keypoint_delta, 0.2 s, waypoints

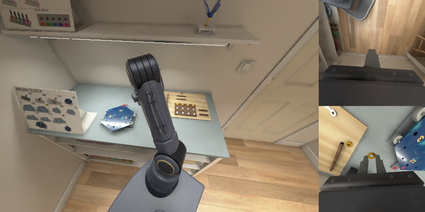R -141 601 559, -9 99 14, -84 0 -55, 19. L -386 435 -266, -1 100 0, -13 0 -99, 0. Base. Head -54 49. Camera 686, 0 75 66, 100 0 0

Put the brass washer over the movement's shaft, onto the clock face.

R409492458477500488513500505 L501500500499500500499499500 B500500501 E501500
